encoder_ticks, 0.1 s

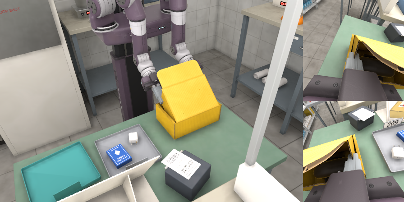R joints -22 19 94 67 24 -59 4, 457 -110 945, 86 -2 -51, -6 -100 -7, 2. L joints -25 20 94 66 26 -59 4, 458 96 943, 86 1 -50, 5 -100 7, 2. Torso joints 849. Base. Camera 1187 -496 1579, -72 33 -61, 46 88 -7
1792,2260,3120,2809,2320,1374,2096,2,1763,2272,3116,2793,2344,1377,2092,2,849,0,0,2048

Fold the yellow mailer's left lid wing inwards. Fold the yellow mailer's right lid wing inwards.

1794,2257,3120,2811,2319,1375,2098,0,1765,2270,3113,2797,2348,1388,2093,0,848,0,0,2048
